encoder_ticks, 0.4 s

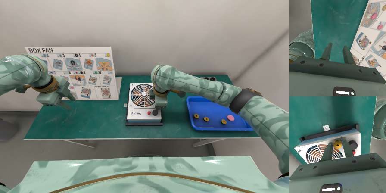R joints 62 25 -72 113 104 -128 -144, 399 -74 90, 1 0 -100, -100 2 -1, 32. L joints 52 72 -52 123 112 -112 -11, 389 341 141, 0 0 -100, 100 -7 0, 36. Torso joints 294. Base. Camera 153 -1 564, 53 -1 -85, -2 -100 0
2754,2333,1226,3330,3228,597,405,32,2644,2868,1462,3452,3324,777,1924,36,294,0,0,2048

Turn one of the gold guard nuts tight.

2754,2333,1225,3329,3227,597,408,0,2644,2868,1462,3452,3324,777,1924,36,294,0,0,2048
